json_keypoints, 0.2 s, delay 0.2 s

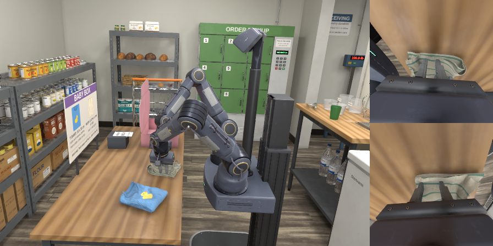R 419 -27 19, 4 25 -97, -99 16 0, 40. L 383 61 19, -5 -36 -93, 99 -15 0, 20. Base. Camera 251 1308 666, 3 -95 -30, -100 -4 4
{"right": {"points": [413.3, -57.4, 135.5, 448.4, -32.2, 19.6, 389.0, -22.5, 19.4]}, "left": {"points": [389.7, 104.1, 131.2, 403.1, 57.9, 19.5, 363.4, 64.1, 19.4]}, "base": [0.0, 0.0, 0.000]}

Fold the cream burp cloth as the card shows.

{"right": {"points": [401.6, -49.4, 134.3, 433.7, -21.3, 18.1, 373.7, -16.5, 18.4]}, "left": {"points": [365.2, 108.7, 130.6, 381.2, 64.3, 18.4, 341.2, 67.5, 18.6]}, "base": [0.0, 0.2, 0.000]}
